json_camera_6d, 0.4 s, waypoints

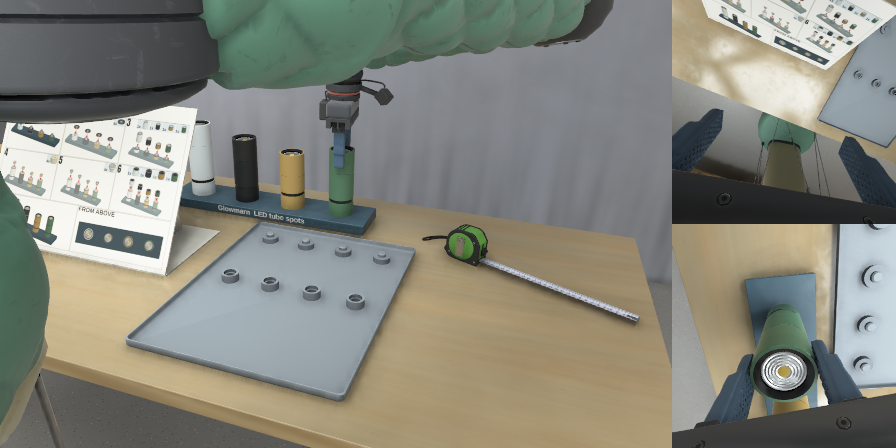R 12 -136 1142, -2 90 43, -19 42 -89, 52. L -440 -343 780, -2 90 43, 99 8 -14, 110. Camera 511, 1 -90 -43
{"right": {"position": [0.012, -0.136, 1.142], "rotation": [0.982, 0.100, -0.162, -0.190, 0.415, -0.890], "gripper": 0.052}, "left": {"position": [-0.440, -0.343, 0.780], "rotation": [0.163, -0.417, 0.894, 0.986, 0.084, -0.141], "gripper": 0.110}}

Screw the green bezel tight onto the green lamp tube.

{"right": {"position": [0.011, -0.136, 1.141], "rotation": [0.982, 0.100, -0.162, -0.189, 0.414, -0.890], "gripper": 0.064}, "left": {"position": [-0.440, -0.343, 0.780], "rotation": [0.163, -0.417, 0.894, 0.986, 0.083, -0.142], "gripper": 0.110}}
